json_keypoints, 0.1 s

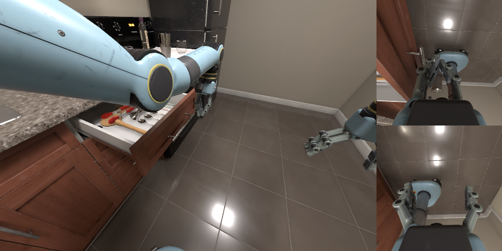R 515 -241 86, -1 0 -100, 0 -100 0, 104. L 586 183 68, -17 2 -98, 0 -100 -2, 0. Camera 150 37 384, 69 33 -64, 43 -90 0
{"right": {"points": [515.6, -240.7, 205.8, 514.5, -179.2, 85.5, 514.5, -303.2, 86.1]}, "left": {"points": [607.2, 179.9, 186.1, 586.5, 172.6, 67.7, 586.5, 192.6, 68.2]}}

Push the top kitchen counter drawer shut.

{"right": {"points": [515.4, -240.6, 205.9, 514.4, -179.1, 85.7, 514.4, -303.1, 86.2]}, "left": {"points": [589.3, 173.1, 152.9, 558.0, 164.1, 37.0, 557.9, 184.1, 37.1]}}
